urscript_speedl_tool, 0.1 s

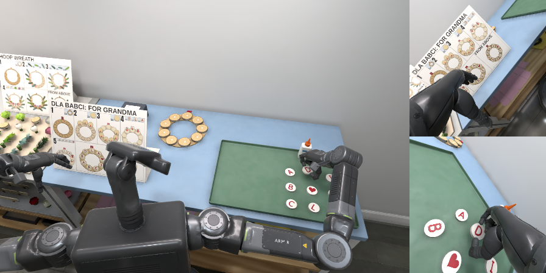R 412 842 632, 0 100 0, -32 0 95, 21, tips 17 21 106, 17 71 108, 6 44 64, -10 41 57, -22 41 52. L -536 734 530, 2 100 3, -52 4 -86, 96, tips 15 12 123, 21 -106 124, 4 -106 125, -13 -107 122, -28 -104 102. Base. Camera 880, -1 71 70, 100 1 0

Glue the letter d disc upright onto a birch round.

speedl(in_tool([0.274, 0.070, -0.001, 0.00, -0.01, 0.19]), a=5) # right
rq_move(239) # right
set_thumb([0.000, 0.000, 0.000]) # right
set_index([0.000, 0.000, 0.000]) # right
set_middle([0.000, 0.000, 0.000]) # right
set_ring([0.000, 0.000, 0.000]) # right
set_little([0.000, 0.000, 0.000]) # right
speedl(in_tool([0.000, 0.000, 0.000, 0.00, 0.00, 0.00]), a=5) # left
rq_move(0) # left
set_thumb([0.000, 0.000, 0.000]) # left
set_index([0.000, 0.000, 0.000]) # left
set_middle([0.000, 0.000, 0.000]) # left
set_ring([0.000, 0.000, 0.000]) # left
set_little([0.000, 0.000, 0.000]) # left
set_base([0.000, 0.000, 0.00])
